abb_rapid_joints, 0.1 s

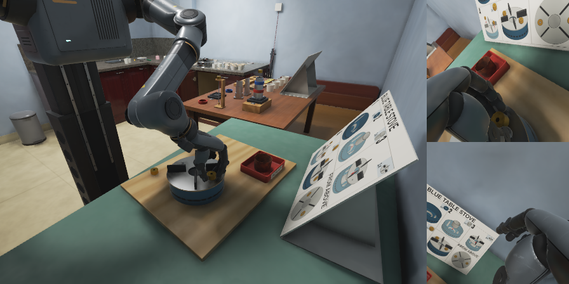R joints 110 35 -66 66 -103 90 -126, 599 68 557, 0 0 -100, 100 0 0, 96, tips 17 -13 122, 29 106 124, 6 107 125, -18 107 121. L joints 75 9 -98 69 62 -96 151, 564 -18 88, 0 1 -100, -36 -93 -1, 22, tips 17 -27 123, 25 -65 124, 6 -66 124, -13 -40 67. Torso joints 780. Camera 823 -386 424, -50 73 -47, 83 56 -1
T_ROB_R: MoveAbsJ [110.3,35.2,-65.6,66.3,-103.4,90.0,-125.9], vmax, fine, tool0;
T_ROB_R: g_MoveTo 96.0;
T_ROB_R: Set_thumb [16.8,-12.7,121.9];
T_ROB_R: Set_index [29.1,105.9,123.5];
T_ROB_R: Set_middle [5.6,107.0,124.6];
T_ROB_R: Set_ring [-18.0,106.8,121.1];
T_ROB_L: MoveAbsJ [74.7,9.1,-97.5,69.1,61.7,-95.5,150.6], vmax, fine, tool0;
T_ROB_L: g_MoveTo 21.8;
T_ROB_L: Set_thumb [17.3,-27.2,123.2];
T_ROB_L: Set_index [25.1,-64.9,124.2];
T_ROB_L: Set_middle [5.6,-66.1,124.4];
T_ROB_L: Set_ring [-13.1,-40.4,66.5];
Set_torso [780.0];

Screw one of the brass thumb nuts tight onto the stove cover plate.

T_ROB_L: MoveAbsJ [74.5,9.0,-97.7,68.8,61.5,-95.2,150.5], vmax, fine, tool0;
T_ROB_L: g_MoveTo 16.1;
T_ROB_L: Set_thumb [16.8,-30.0,123.2];
T_ROB_L: Set_index [25.2,-61.1,124.3];
T_ROB_L: Set_middle [5.6,-61.3,124.4];
T_ROB_L: Set_ring [-13.1,-40.4,66.6];
